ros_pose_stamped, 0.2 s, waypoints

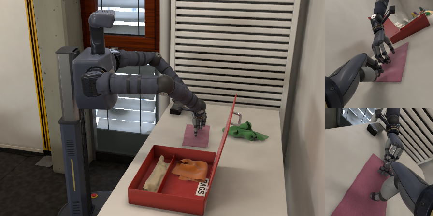R 567 55 826, 1 3 -100, 8 100 3, 70, tips 15 5 124, 21 89 126, 4 89 125, -13 90 122, -27 92 108. L 578 169 828, 20 -55 -81, -35 73 -59, 0, tips 16 -57 119, 23 -52 125, 6 -47 123, -13 -51 121, -28 -53 110. Base. Camera 482 -1882 1747, -5 92 -38, 100 6 0
right_pose: {position: {x: 0.5665, y: 0.0547, z: 0.8262}, orientation: {x: 0.039, y: 0.999, z: 0.017, w: 0.002}}
right_gripper: {position: 0.0696}
right_thumb: {thumb_x: 0.0148, thumb_y: 0.0047, thumb_z: 0.1242}
right_index: {index_x: 0.0208, index_y: 0.0893, index_z: 0.1257}
right_middle: {middle_x: 0.0037, middle_y: 0.0892, middle_z: 0.1250}
right_ring: {ring_x: -0.0127, ring_y: 0.0896, ring_z: 0.1219}
right_little: {little_x: -0.0273, little_y: 0.0917, little_z: 0.1083}
left_pose: {position: {x: 0.5780, y: 0.1688, z: 0.8276}, orientation: {x: -0.203, y: 0.929, z: -0.307, w: 0.041}}
left_gripper: {position: 0.0000}
left_thumb: {thumb_x: 0.0156, thumb_y: -0.0567, thumb_z: 0.1188}
left_index: {index_x: 0.0231, index_y: -0.0516, index_z: 0.1248}
left_middle: {middle_x: 0.0057, middle_y: -0.0474, middle_z: 0.1235}
left_ring: {ring_x: -0.0127, ring_y: -0.0507, ring_z: 0.1213}
left_little: {little_x: -0.0276, little_y: -0.0529, little_z: 0.1097}
base: {forward: 0.0000, left: 0.0000, turn_left: 0.000}

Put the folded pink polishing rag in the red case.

right_pose: {position: {x: 0.5671, y: 0.0546, z: 0.8245}, orientation: {x: 0.039, y: 0.999, z: 0.017, w: 0.002}}
right_gripper: {position: 0.0703}
right_thumb: {thumb_x: 0.0148, thumb_y: 0.0039, thumb_z: 0.1250}
right_index: {index_x: 0.0208, index_y: 0.0895, index_z: 0.1257}
right_middle: {middle_x: 0.0037, middle_y: 0.0895, middle_z: 0.1248}
right_ring: {ring_x: -0.0127, ring_y: 0.0897, ring_z: 0.1219}
right_little: {little_x: -0.0273, little_y: 0.0918, little_z: 0.1084}
left_pose: {position: {x: 0.5790, y: 0.1684, z: 0.8274}, orientation: {x: -0.203, y: 0.929, z: -0.307, w: 0.041}}
left_thumb: {thumb_x: 0.0164, thumb_y: -0.0537, thumb_z: 0.1183}
left_index: {index_x: 0.0205, index_y: -0.0465, index_z: 0.1218}
left_middle: {middle_x: 0.0048, middle_y: -0.0504, middle_z: 0.1235}
left_ring: {ring_x: -0.0127, ring_y: -0.0557, ring_z: 0.1213}
left_little: {little_x: -0.0276, little_y: -0.0569, little_z: 0.1097}
